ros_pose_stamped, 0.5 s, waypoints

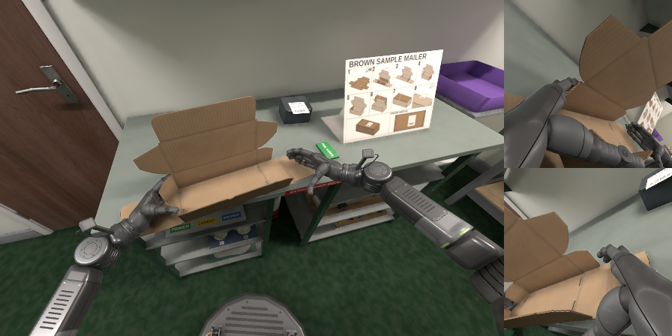R 496 -109 895, -29 92 -28, 95 30 0, 96, tips 15 -36 106, 21 129 107, 4 131 108, -13 131 104, -30 124 85. L 385 223 895, 29 -96 -3, -96 -29 -2, 96, tips 57 17 115, 26 -133 107, 4 -140 111, -15 -137 104, -31 -125 83. Base. Head 3 45. Camera 99 3 1357, 66 4 -75, 6 -100 0
right_pose: {position: {x: 0.4958, y: -0.1087, z: 0.8947}, orientation: {x: -0.474, y: -0.644, z: -0.355, w: 0.484}}
right_gripper: {position: 0.0960}
right_thumb: {thumb_x: 0.0152, thumb_y: -0.0365, thumb_z: 0.1062}
right_index: {index_x: 0.0210, index_y: 0.1293, index_z: 0.1069}
right_middle: {middle_x: 0.0037, middle_y: 0.1306, middle_z: 0.1084}
right_ring: {ring_x: -0.0127, ring_y: 0.1306, ring_z: 0.1045}
right_little: {little_x: -0.0303, little_y: 0.1239, little_z: 0.0848}
left_pose: {position: {x: 0.3851, y: 0.2229, z: 0.8949}, orientation: {x: 0.571, y: -0.433, z: 0.565, w: 0.409}}
left_gripper: {position: 0.0960}
left_thumb: {thumb_x: 0.0568, thumb_y: 0.0166, thumb_z: 0.1150}
left_index: {index_x: 0.0256, index_y: -0.1331, index_z: 0.1070}
left_middle: {middle_x: 0.0045, middle_y: -0.1398, middle_z: 0.1108}
left_ring: {ring_x: -0.0149, ring_y: -0.1370, ring_z: 0.1045}
left_little: {little_x: -0.0305, little_y: -0.1253, little_z: 0.0831}
base: {forward: 0.0000, left: 0.0000, turn_left: 0.000}
head: {pan: 0.055, tilt: 0.790}

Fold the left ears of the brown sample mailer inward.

right_pose: {position: {x: 0.5541, y: -0.1315, z: 0.9217}, orientation: {x: -0.460, y: -0.757, z: -0.244, w: 0.394}}
right_thumb: {thumb_x: 0.0151, thumb_y: -0.0210, thumb_z: 0.1182}
right_index: {index_x: 0.0210, index_y: 0.1076, index_z: 0.1235}
right_middle: {middle_x: 0.0037, middle_y: 0.1083, middle_z: 0.1242}
right_ring: {ring_x: -0.0126, ring_y: 0.1088, ring_z: 0.1202}
right_little: {little_x: -0.0282, little_y: 0.1057, little_z: 0.1012}
left_pose: {position: {x: 0.3836, y: 0.2221, z: 0.8879}, orientation: {x: 0.568, y: -0.420, z: 0.567, w: 0.423}}
left_thumb: {thumb_x: 0.0554, thumb_y: 0.0144, thumb_z: 0.1160}
left_index: {index_x: 0.0246, index_y: -0.1278, index_z: 0.1111}
left_middle: {middle_x: 0.0044, middle_y: -0.1405, middle_z: 0.1101}
left_ring: {ring_x: -0.0150, ring_y: -0.1369, ring_z: 0.1045}
left_little: {little_x: -0.0301, little_y: -0.1252, little_z: 0.0831}
base: {forward: -0.0001, left: -0.0001, turn_left: 0.000}
